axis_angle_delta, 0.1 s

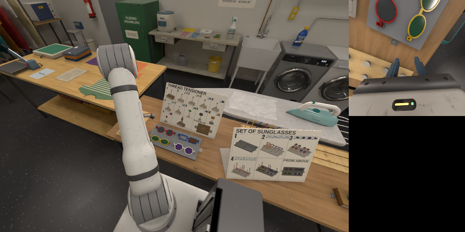R 349 -362 914, -1 0 -100, -47 88 0, 40. Base. Head -69 46. Camera -47 75 1634, 25 -65 -72, -93 -36 0

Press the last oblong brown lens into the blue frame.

position: 3.1 0.2 0.1; rotation: 0.02 -0.05 1.00 9.5
base: 0.0 0.0 0.0
